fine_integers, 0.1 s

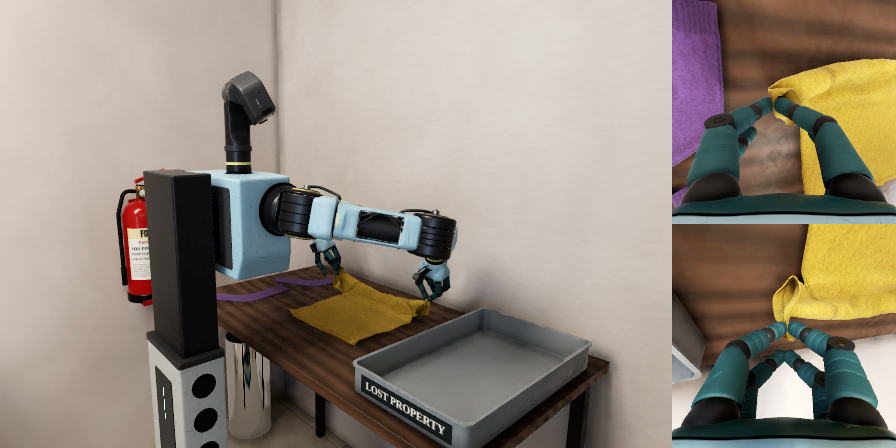R 586 -188 101, 31 26 -92, -8 97 25, 0, tips 18 -4 131, 19 11 132, -19 6 132, -19 -5 132. L 547 233 91, 31 -26 -92, -8 -97 25, 0, tips 19 -3 129, 19 -18 131, -19 -40 131, -19 37 131. Base. Camera -483 -1013 562, 63 75 -18, 77 -64 0
58578,-18763,10070,-606,27949,3696,0,1837,-419,13145,1857,1138,13156,-1857,588,13183,-1857,-466,13209,54703,23265,9076,28454,-592,4609,0,1884,-272,12921,1857,-1769,13104,-1857,-4042,13105,-1857,3694,13146,0,0,0

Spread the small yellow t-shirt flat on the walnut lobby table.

56728,-18772,9049,-537,28299,3759,0,1836,806,12517,1857,-704,12326,-1857,-1222,12187,-1857,1447,12162,52894,23312,8206,28540,-529,4101,52,1879,-951,12577,1857,-156,12484,-1857,-4042,13061,-1857,3728,13148,6,2,1
